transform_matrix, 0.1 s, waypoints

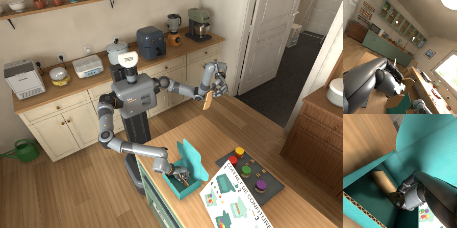R 712 -15 47, 38 6 -92, -7 100 4, 4, tips 17 37 124, 24 58 125, 6 58 125, -14 43 56. L 560 290 469, 17 -94 -28, -98 -18 1, 0, tips 17 -38 123, 24 -54 124, 6 -53 124, -14 -43 56. Base. Camera 1263 -369 1162, -66 36 -66, 52 85 -5
right matrix: -0.923 -0.067 0.379 0.712 -0.046 0.997 0.063 -0.015 -0.382 0.040 -0.923 0.047; gripper: 0.004; thumb: 0.017 0.037 0.124; index: 0.024 0.058 0.125; middle: 0.006 0.058 0.125; ring: -0.014 0.043 0.056
left matrix: 0.054 -0.984 0.167 0.560 -0.276 -0.176 -0.945 0.290 0.960 0.005 -0.281 0.469; gripper: 0.000; thumb: 0.017 -0.038 0.123; index: 0.024 -0.054 0.124; middle: 0.006 -0.053 0.124; ring: -0.014 -0.043 0.056
base: 0.000 0.000 0.000

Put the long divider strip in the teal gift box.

right gripper: 0.016; thumb: 0.017 0.030 0.124; index: 0.025 0.064 0.125; middle: 0.006 0.065 0.125; ring: -0.014 0.042 0.060
left matrix: 0.053 -0.986 0.158 0.560 -0.289 -0.166 -0.943 0.290 0.956 0.004 -0.294 0.469; thumb: 0.021 -0.060 0.113; index: 0.023 -0.041 0.118; middle: 0.006 -0.042 0.119; ring: -0.013 -0.043 0.056
